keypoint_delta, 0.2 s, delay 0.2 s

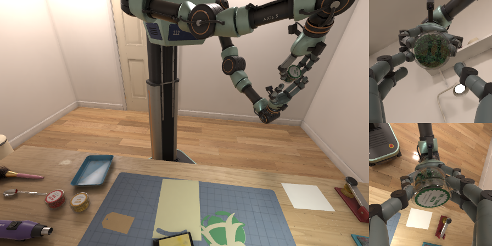R 371 134 583, 17 86 49, 91 -33 26, 44, tips 0 -31 145, 12 30 146, -12 32 146. L 383 169 586, -15 -83 -54, -90 34 -27, 68, tips 0 43 146, 12 -43 147, -12 -41 147. Camera 542, 2 51 86, 100 -4 0

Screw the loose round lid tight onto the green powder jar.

R496499493528496502492495506t500516496i500489498m500485497 L500500500496502499504499501t500500500i500500500m500500500
